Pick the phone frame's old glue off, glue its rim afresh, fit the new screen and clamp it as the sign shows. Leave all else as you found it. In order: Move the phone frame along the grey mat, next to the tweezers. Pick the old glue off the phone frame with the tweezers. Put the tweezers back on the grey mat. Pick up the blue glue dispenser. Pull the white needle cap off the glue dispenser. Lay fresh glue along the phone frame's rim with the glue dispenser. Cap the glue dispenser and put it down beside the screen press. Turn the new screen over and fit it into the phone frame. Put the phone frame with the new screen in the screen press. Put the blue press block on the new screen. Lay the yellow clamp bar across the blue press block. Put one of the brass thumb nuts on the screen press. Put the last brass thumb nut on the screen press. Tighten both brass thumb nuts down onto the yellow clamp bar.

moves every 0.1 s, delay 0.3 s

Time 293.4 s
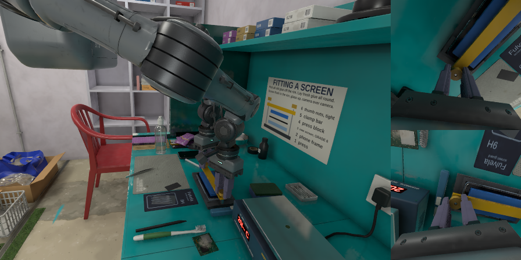C518 R526598388500600500442500582025e495501328 L515598434500600500425500434024e496491495

hold
L500500500500521500500
L500500500500540500500
L500500501500530500500
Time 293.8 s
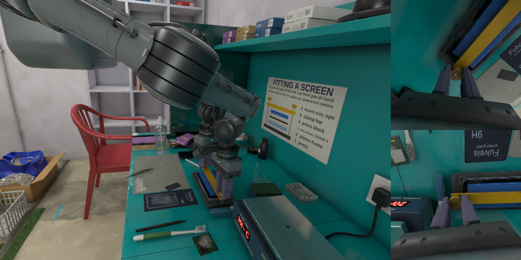C518 R526598388500600500461500592026e495503328 L515598434500600500425500434024e496491495

hold
hold
L500500501500502500500
L500500501500505500500
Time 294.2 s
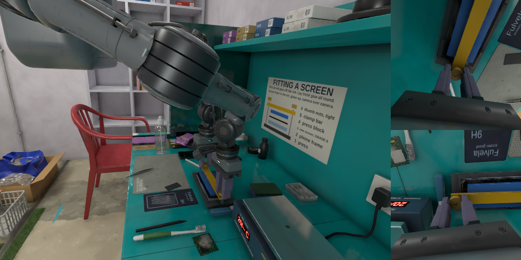C518 R526598388500600500462500592026e495503328 L515598434500600500407500464024e497488493

L500500501500519500500
L500500500500531500500
L500500500500523500500
L500500500500509500500
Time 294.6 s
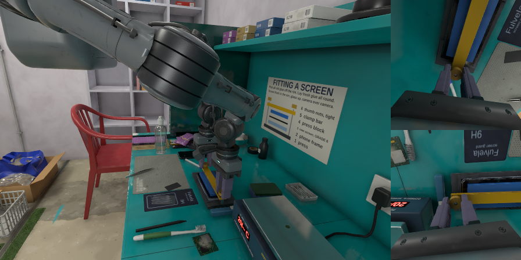C518 R526598388500600500462500592026e495503328 L515598434500600500406500467024e497488493

hold
hold
R500500501500501500519 L500500500500501500518
hold
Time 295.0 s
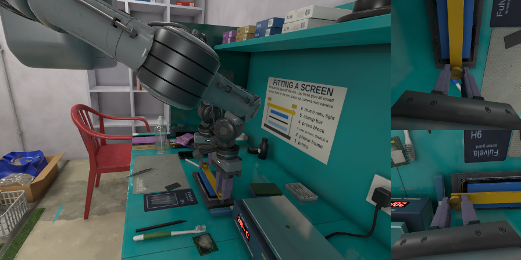C518 R526598388500600500462500592026e495503328 L514598434500600500400500495026e498486492

hold
hold
hold
R500500500500500500500
R499491499e503491497 L499490501500501499500
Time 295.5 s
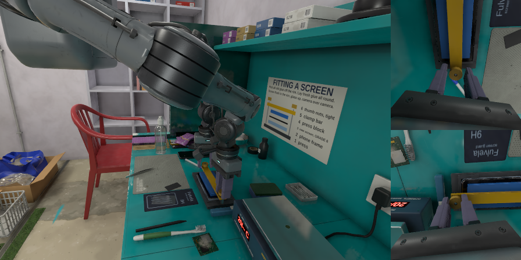C518 R526598388500600500462500592026e495503328 L514598434500600500400500496043e498486492

R498476497e507476493 L497474502501501498500
R494469493501500494505e502472480 L495468505504501492500
R488471486501500485500 L490474510509502483500e504475496
R479475480502500479506 L482480512512503478500e505480484
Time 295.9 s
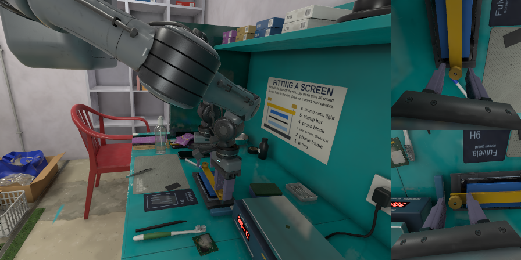C518 R526596388500600500462500593045e495501328 L514596435500600500400500497044e498484493

R476476479502500476500 L480481513512504477500
R478476480502500476505 L477477515505502477516
R478476481503500476500 L470471517492499477500e500479490
R482481486502500482500 L472475514487499483500e502479494
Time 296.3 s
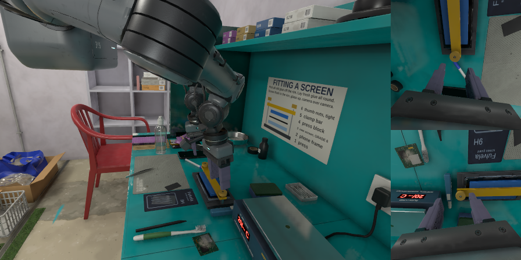C518 R521584383520598501463506593056e492492314 L510584439522597511403522501044e499475491

R490491493501500491500 L485489507e501490496
R500497498
L503500500
L500500500500500500500
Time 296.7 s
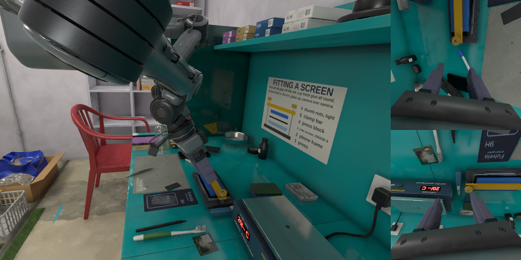C518 R511574375551586503467516593061e479491299 L498573445551586504414552499058e500467486

hold
hold
hold
hold
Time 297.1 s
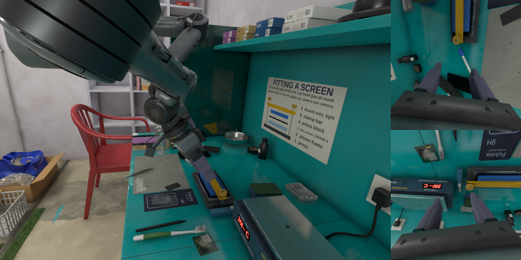C518 R511573375553585504467517593061e478491298 L498573446553585503415553498060e500467486

hold
hold
hold
hold
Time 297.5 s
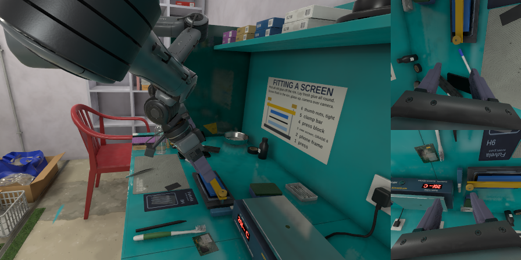C518 R511573375553585504467517593061e478491298 L498573446553585503415553498060e500467486

hold
hold
hold
hold
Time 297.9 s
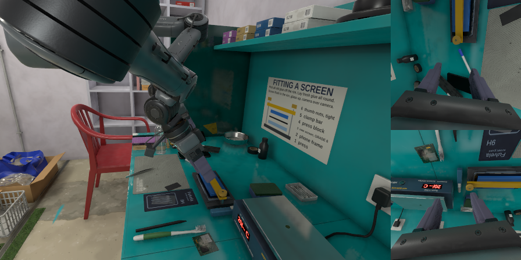C518 R511573375553585504467517593061e478491298 L498573446553585503415553498060e500467486

hold
hold
hold
hold
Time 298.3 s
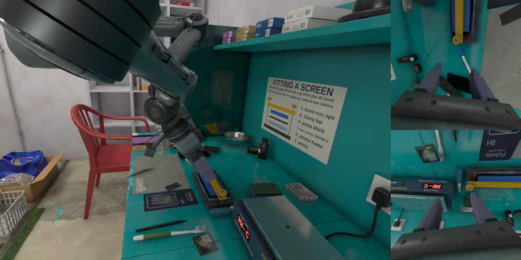C518 R511573375553585504467517593061e478491298 L498573446553585503415553498060e500467486

done
